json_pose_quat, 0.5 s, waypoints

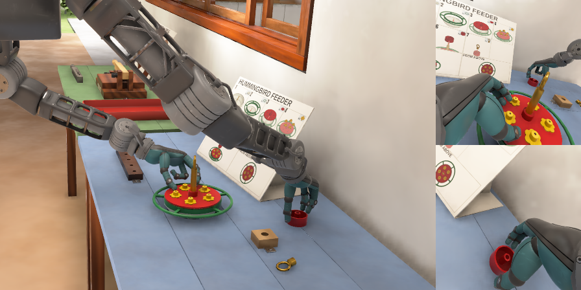R 632 -256 31, 3 0 -100, 97 26 3, 66, tips 15 5 125, 24 87 126, 6 86 126, -10 40 66. L 432 -16 56, 2 -78 -63, -99 5 -10, 52, tips 16 -14 124, 24 -80 125, 6 -80 125, -10 -40 66. Base. Camera -281 -1199 640, 54 78 -32, 83 -55 6
{"right": {"position": [0.632, -0.256, 0.031], "rotation": [0.010, 0.609, 0.793, 0.009], "gripper": 0.066, "thumb": [0.015, 0.005, 0.125], "index": [0.024, 0.087, 0.126], "middle": [0.006, 0.086, 0.126], "ring": [-0.010, 0.040, 0.066]}, "left": {"position": [0.432, -0.016, 0.056], "rotation": [0.280, 0.607, -0.668, 0.327], "gripper": 0.052, "thumb": [0.016, -0.014, 0.124], "index": [0.024, -0.080, 0.125], "middle": [0.006, -0.080, 0.125], "ring": [-0.010, -0.040, 0.066]}, "base": [0.000, 0.000, 0.000]}

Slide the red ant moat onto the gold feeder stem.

{"right": {"position": [0.630, -0.255, 0.024], "rotation": [0.011, 0.609, 0.793, 0.009], "gripper": 0.052, "thumb": [0.015, 0.011, 0.125], "index": [0.024, 0.079, 0.126], "middle": [0.006, 0.076, 0.126]}, "left": {"position": [0.425, -0.016, 0.043], "rotation": [0.281, 0.611, -0.669, 0.318], "gripper": 0.056, "thumb": [0.007, -0.010, 0.124], "index": [0.024, -0.081, 0.125], "middle": [0.003, -0.081, 0.127], "ring": [-0.010, -0.041, 0.066]}}
